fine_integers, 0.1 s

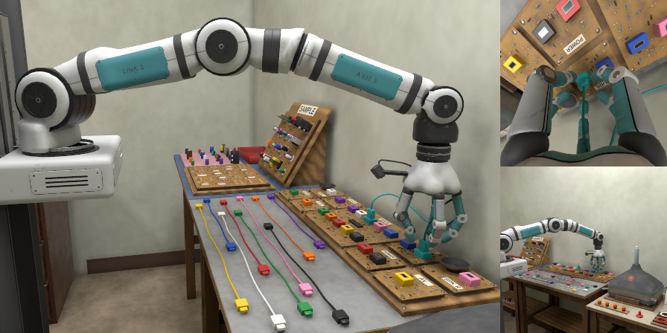R 757 -246 71, 1 -1 -100, 100 -1 1, 48, tips 0 -32 147, 30 -10 147, 19 26 147, -19 26 147, -30 -10 147. Base. Camera 237 -888 373, 24 95 -22, 97 -24 0
75746,-24631,7090,22208,22094,-11,4756,0,-3151,14656,3037,-1001,14684,1894,2575,14683,-1855,2592,14675,-3039,-979,14684,0,0,0

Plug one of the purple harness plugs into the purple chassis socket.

73543,-24624,8791,22170,22147,-21,4761,0,-3193,14642,3020,-969,14683,1863,2568,14682,-1833,2571,14664,-3030,-965,14688,-7,-4,0
